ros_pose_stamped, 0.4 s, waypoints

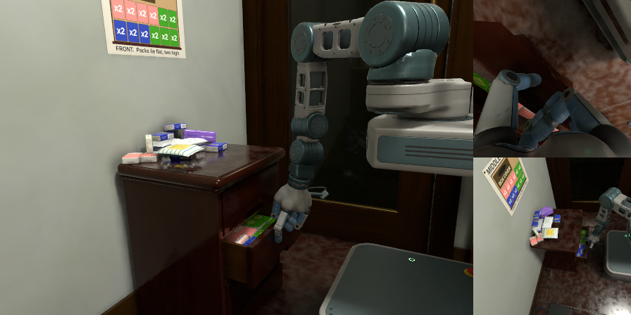R 416 2 342, 26 0 -97, -1 100 0, 62, tips 0 -41 158, -23 0 96, 0 41 157, 15 0 129. Base. Camera 45 853 793, 52 -83 -23, -85 -52 -4
pose: {position: {x: 0.4156, y: 0.0016, z: 0.3423}, orientation: {x: -0.004, y: 0.991, z: 0.001, w: 0.130}}
gripper: {position: 0.0625}
thumb: {thumb_x: 0.0000, thumb_y: -0.0407, thumb_z: 0.1576}
index: {index_x: -0.0227, index_y: 0.0000, index_z: 0.0964}
middle: {middle_x: 0.0000, middle_y: 0.0408, middle_z: 0.1573}
ring: {ring_x: 0.0154, ring_y: 0.0000, ring_z: 0.1286}
base: {forward: 0.0000, left: 0.0000, turn_left: 0.000}

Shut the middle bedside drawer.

pose: {position: {x: 0.4649, y: 0.0021, z: 0.3376}, orientation: {x: -0.004, y: 0.961, z: 0.001, w: 0.278}}
gripper: {position: 0.0630}
thumb: {thumb_x: 0.0000, thumb_y: -0.0405, thumb_z: 0.1578}
index: {index_x: -0.0236, index_y: 0.0000, index_z: 0.0981}
middle: {middle_x: 0.0000, middle_y: 0.0414, middle_z: 0.1582}
ring: {ring_x: 0.0214, ring_y: 0.0000, ring_z: 0.1257}
base: {forward: 0.0003, left: 0.0000, turn_left: -0.001}
